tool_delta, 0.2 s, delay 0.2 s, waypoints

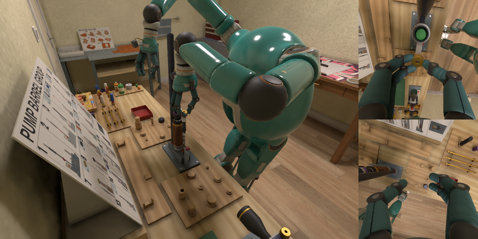R -148 283 814, -18 96 -20, -75 0 66, 45, tips 0 -32 145, 12 30 147, -12 30 147. L 16 356 609, -1 100 1, 85 0 53, 13, tips 0 16 144, 12 -17 146, -12 -10 145. Base. Camera 617, -1 54 84, 100 1 0

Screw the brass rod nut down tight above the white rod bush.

R500500500500500500501t500500500i500501500m500501500 L503500499500500501501t500502500i500498500m500499500 B500500500
